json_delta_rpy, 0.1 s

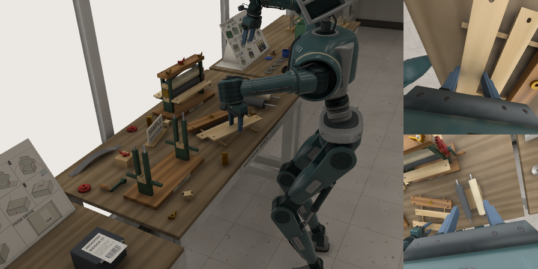R 392 -320 308, 23 0 -97, -35 -94 -8, 56. L 370 86 54, -1 0 -100, 80 -61 -1, 47. Base. Camera 39 1672 986, 25 -82 -51, -96 -26 -5

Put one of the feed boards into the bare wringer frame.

{"left": {"position": {"x": 1.0, "y": 3.4, "z": 6.5}, "rotation": {"roll": -0.1, "pitch": -0.2, "yaw": 0.0}, "grip": 0.34}}
